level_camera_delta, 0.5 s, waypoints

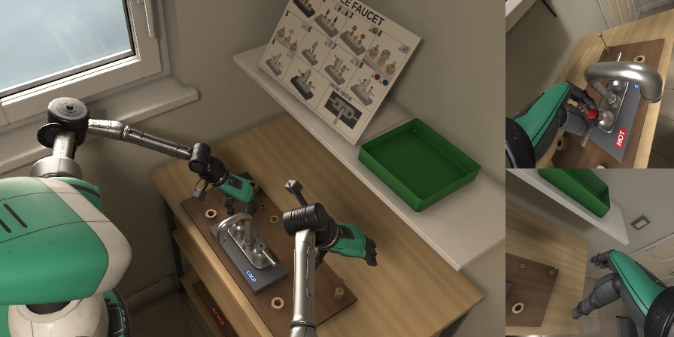R 200 909 597, 0 100 0, 95 0 31, 96, tips 15 -12 123, 21 106 124, 4 106 125, -13 107 122, -28 104 102. L -17 1105 864, 0 100 -2, -99 1 13, 14, tips 15 -29 125, 24 -59 126, 6 -58 126, -10 -42 57, -22 -41 52. Base. Camera 1237, 1 73 69, 100 -2 0

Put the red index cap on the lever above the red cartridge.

R500500500 L497490499499500499512t500506500i500491500m500491500r500501502l500501501 B500500500
